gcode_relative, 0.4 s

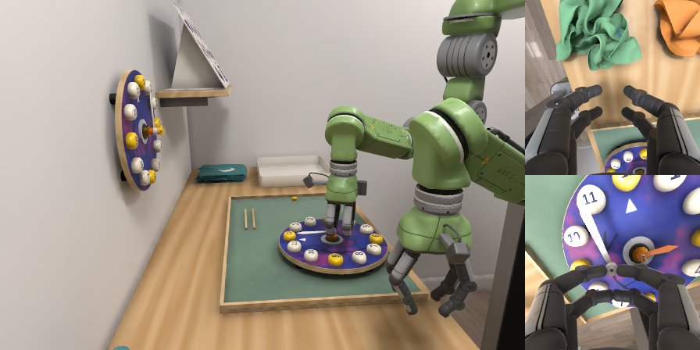R 476 35 83, 0 0 -100, -40 -92 0, 10, tips 19 -13 130, 18 13 130, -18 7 128, -18 -6 127. L 431 339 122, 0 0 -100, 98 -18 0, 29, tips 19 23 147, 18 -23 146, -18 -23 146, -18 22 146. Base. Camera 697 784 463, -5 -96 -29, -100 6 -2

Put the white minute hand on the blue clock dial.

T1 G91 G1 X-9.4 Y-39.3 Z-2.3 A0.0 B-0.3 C-7.9 S0.0
T2 G91 G1 X-0.1 Y-0.1 Z0.1 A0.0 B0.0 C0.0 S29.2
